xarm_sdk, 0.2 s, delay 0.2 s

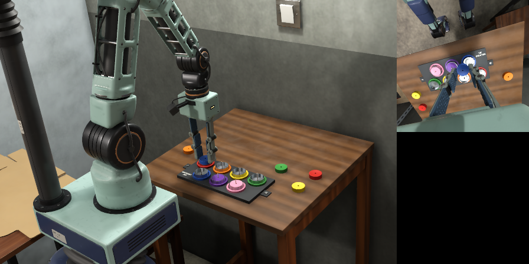R 355 34 92, 0 -1 -100, -1 100 -1, 35. Base. Camera -661 -924 882, 64 61 -46, 65 -76 -11
arm.set_servo_cartesian([355.2, 34.4, 91.8, -179.6, 0.0, -179.7])
arm.set_gripper_position(213)
base.move(0.0, 0.0, 0.0)

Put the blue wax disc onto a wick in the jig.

arm.set_servo_cartesian([353.6, 55.2, 87.0, -180.1, -0.1, -179.6])
arm.set_gripper_position(203)
